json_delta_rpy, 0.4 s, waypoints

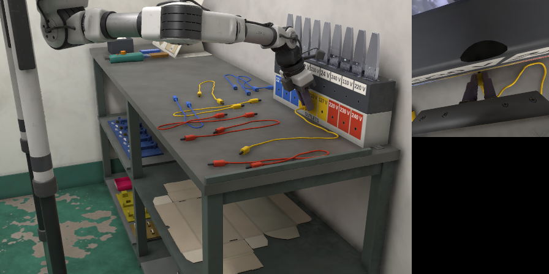R 881 -202 49, 42 -3 -91, -8 -100 0, 13. Base. Camera 23 -1338 489, 39 85 -36, 91 -42 -1

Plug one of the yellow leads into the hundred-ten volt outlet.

{"arm": {"position": {"x": 16.2, "y": -1.3, "z": 0.0}, "rotation": {"roll": -0.1, "pitch": -1.1, "yaw": 0.0}, "grip": 0.00}, "base": {"forward": -0.1, "left": 0.0, "turn_left": 0.0}}
